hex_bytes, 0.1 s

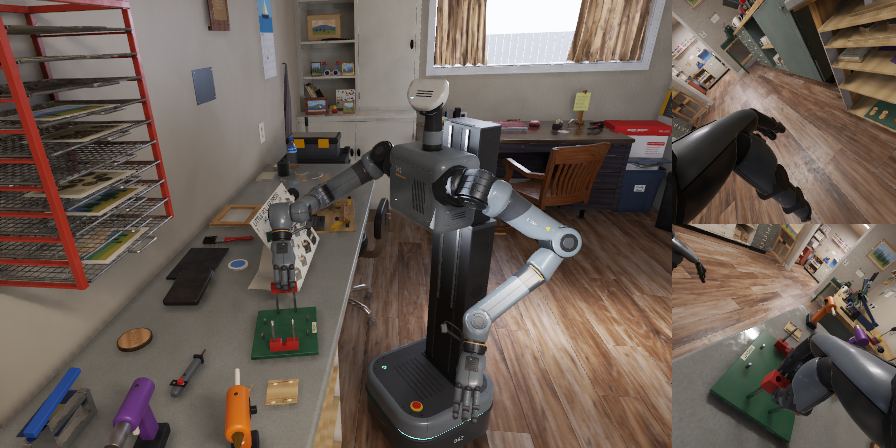R -171 697 1115, -2 100 -1, 9 -1 -100, 14, tips 17 30 124, 25 61 124, 6 60 124, -14 60 121. L 317 934 867, 0 100 0, 33 0 94, 96, tips 17 13 122, 29 -106 123, 6 -107 125, -18 -107 121. Base. Camera 1568, -2 41 91, 100 4 0

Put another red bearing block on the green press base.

80880880C7F57EA7C4FFF800800800800800800800800800800800800800800800800800800000800800800800800800800800800800800800800800800
